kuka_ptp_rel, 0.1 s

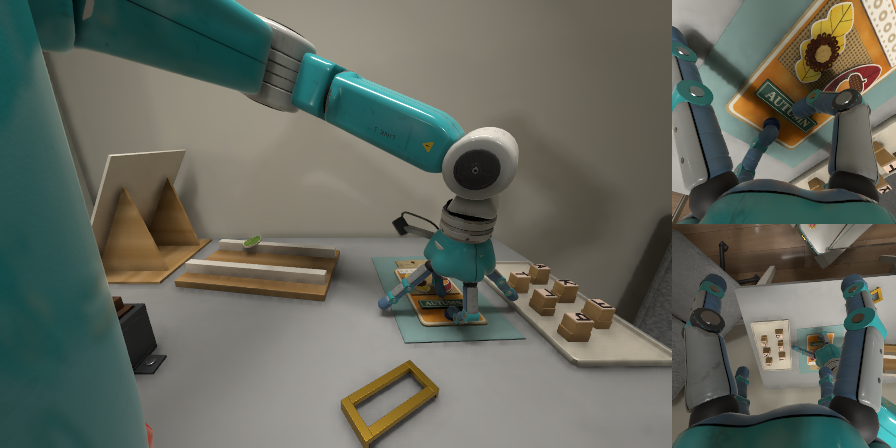R joints 102 33 -69 93 104 -96 -8, 418 -32 1057, 0 0 -100, 0 100 0, 126, tips 0 -73 123, 72 0 123, 0 72 123, -72 0 123. L joints 82 48 -94 103 -103 70 127, 465 198 812, 12 9 -99, 60 78 15, 24, tips 0 20 111, 95 0 109, 0 -18 110, -96 0 109. Torso joints 414. Head 49 19. Camera 138 71 1048, 62 72 -33, 76 -65 0

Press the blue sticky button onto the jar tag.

R: PTP_REL {A1 0.00, A2 -0.04, A3 -0.01, A4 -0.05, A5 -0.01, A6 0.00, A7 -0.02}
L: PTP_REL {A1 1.22, A2 1.17, A3 1.28, A4 0.35, A5 2.72, A6 1.25, A7 -1.51}
L: GRIP(61.1)
L: SET_thumb({thumb_x 0.0, thumb_y 2.1, thumb_z 1.3})
L: SET_middle({middle_x 0.0, middle_y -2.4, middle_z 1.5})
